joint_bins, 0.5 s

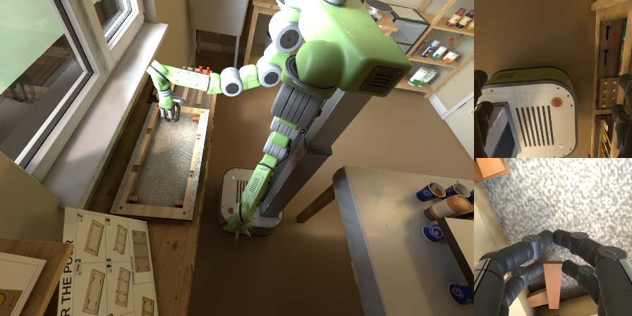R joints -9 7 49 46 129 142 61, 523 -112 818, -15 4 -99, 27 96 0, 0, tips 18 -6 146, 18 7 146, -18 16 147, -18 -17 147. L joints 66 -30 9 92 156 84 -97, 148 348 572, 0 0 -100, 99 -11 0, 126, tips 18 74 147, 18 -74 147, -18 -74 147, -18 74 147. Torso joints 687. Base. Camera 276 654 1636, -9 -57 -82, -99 -5 14

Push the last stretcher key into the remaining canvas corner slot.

129 129 127 128 128 127 128 0 128 128 128 128 129 128 128 128 128 128 128 128 128 128 128 128 128 128 128 255 128 128 128 128 128 128 128 128 128 128 128 128 128 128 128 128
